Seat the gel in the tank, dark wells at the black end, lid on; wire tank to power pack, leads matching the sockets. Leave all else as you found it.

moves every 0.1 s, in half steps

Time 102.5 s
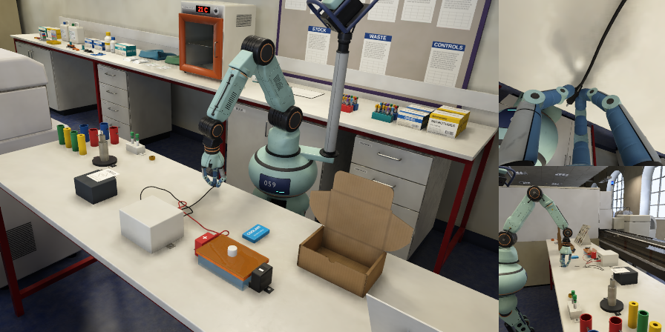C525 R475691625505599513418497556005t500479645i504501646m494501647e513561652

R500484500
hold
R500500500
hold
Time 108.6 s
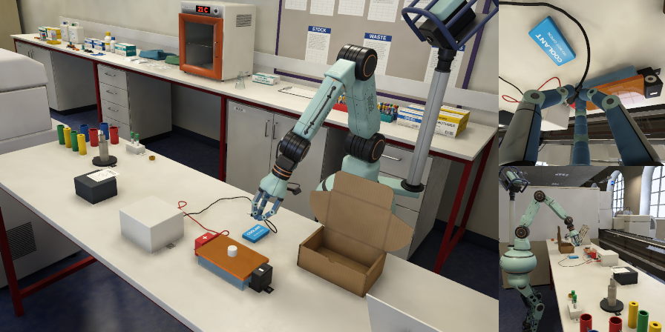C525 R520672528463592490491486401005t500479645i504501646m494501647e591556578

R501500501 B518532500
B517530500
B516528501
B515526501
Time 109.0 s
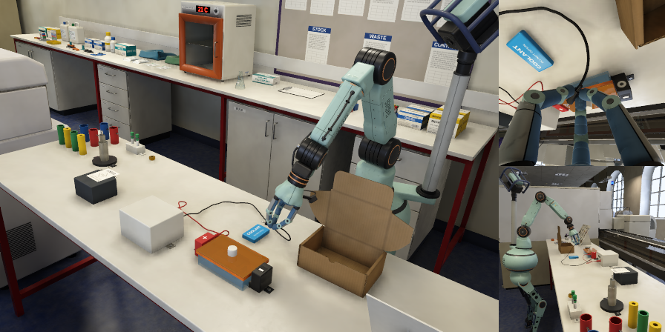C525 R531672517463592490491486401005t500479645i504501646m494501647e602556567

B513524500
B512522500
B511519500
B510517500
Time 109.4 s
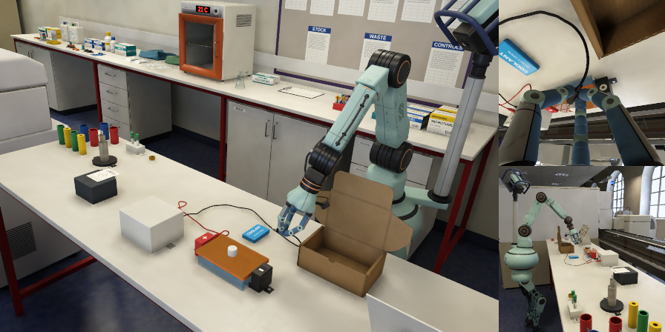C525 R539672508463592490491486401005t500479645i504501646m494501647e609556558

B508514500
B507512500
B505509500
B503506500
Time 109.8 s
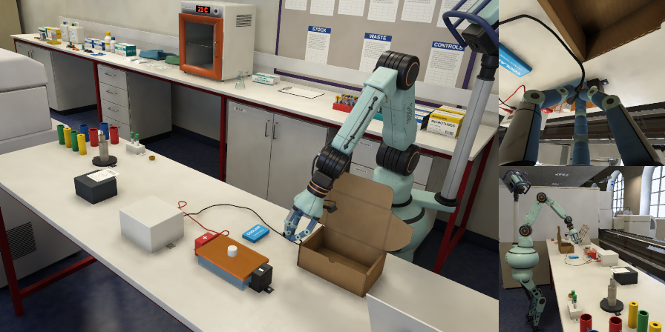C525 R543672504463592490491486401005t500479645i504501646m494501647e614556554

B502503500
hold
hold
hold
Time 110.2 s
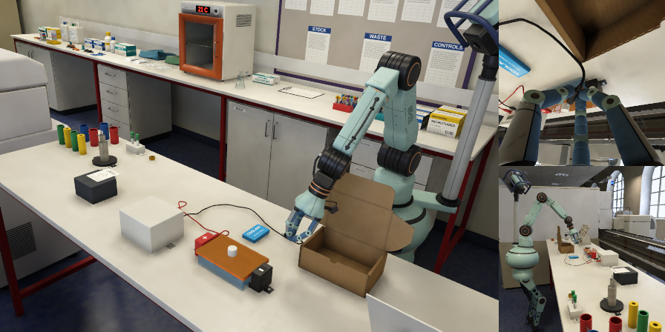C525 R543672503463592490491486401005t500479645i504501646m494501647e614556553

hold
R499502499506496500500
R497506497511492503500
R497508494518488504500
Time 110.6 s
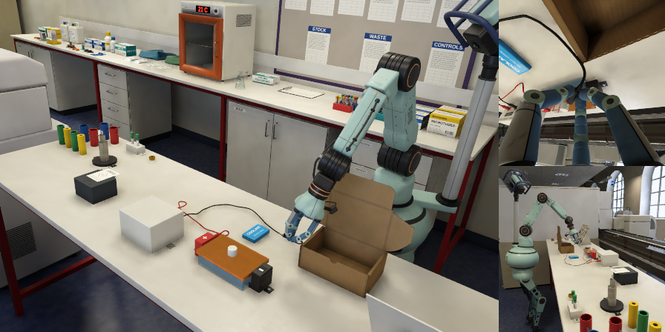C525 R543673503462592494495492400005t500479645i504501646m494501647e614556552

R496510493523484505500
R493510493526482505500
R494512494526484505500
R496510493526484505500
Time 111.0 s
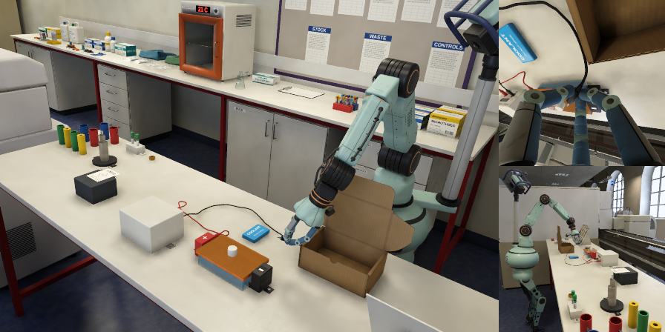C525 R541675502459591507508511401005t500479645i504501646m494501647e612560546

R496512493526482505500
R496512493526482505500
R496512493526482505500
R494512494526482505500
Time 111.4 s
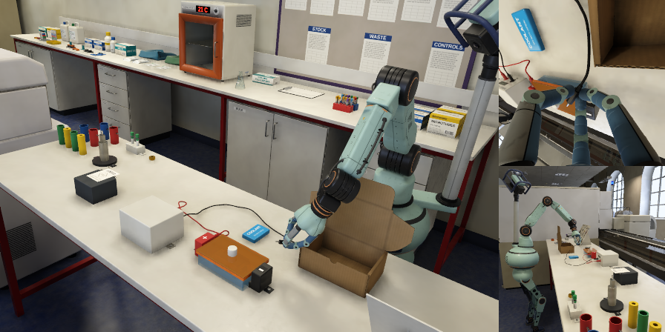C525 R540677501454587518521531407005t500479645i504501646m494501647e610564540

R494512492524482506500
R496512493524482506500
R496512493526482505500
R494512494526482505500
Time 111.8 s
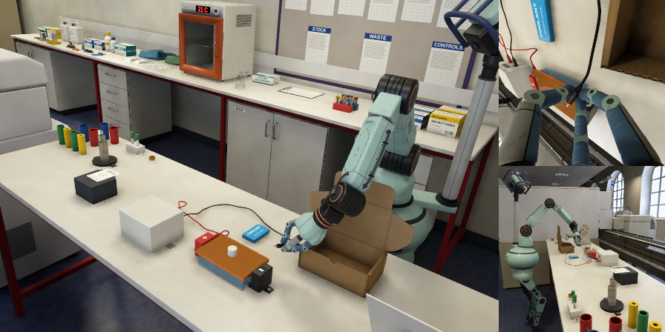C525 R539680499447580527532549419005t500479645i504501646m494501647e609569534

R494512494526482505500
R497512494527482506500
R497512494527482506500
R496512493526482505500
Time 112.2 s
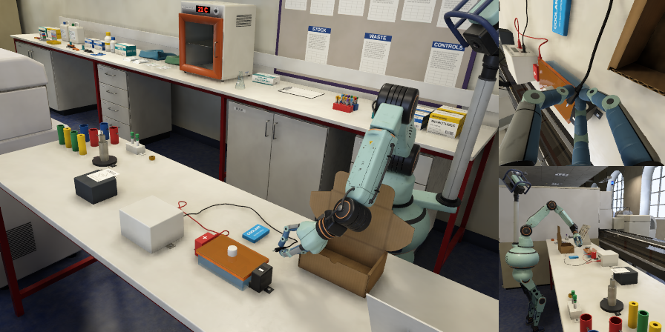C525 R537682498439572535540565435005t500479645i504501646m494501647e609574528

R494512494526482505500
R494514494526482505500
R497512494523484505500
R497514497520486505500
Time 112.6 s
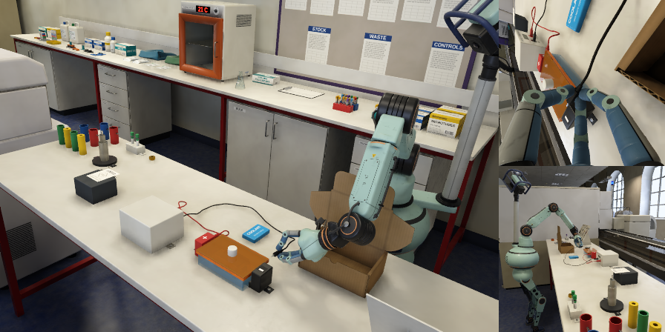C525 R536684497432563539545577454005t500479645i504501646m494501647e608580523

R497518497516488504500
R499526499509494503500
R500534500504498501500
R501534501
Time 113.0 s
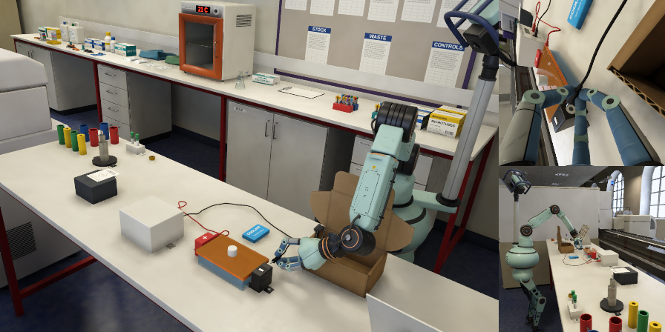C525 R536690497430559540545580461005t500479645i504501646m494501647e607585519

R501532501
R501518501
hold
R500500500
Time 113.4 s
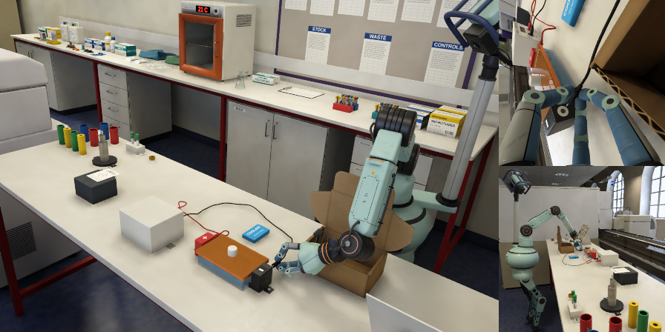C525 R536694497430559540545580461005t500479645i504501646m494501647e607587518

hold
hold
R499496499500496497500
R497494494501492496500
R494496492
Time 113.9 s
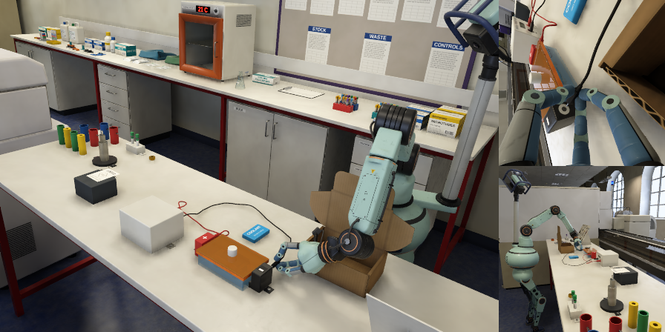C525 R535693496429560538548580463005t500479645i504501646m494501647e607586518

R493498490500496500500
R493500490
R494500492
R496500496
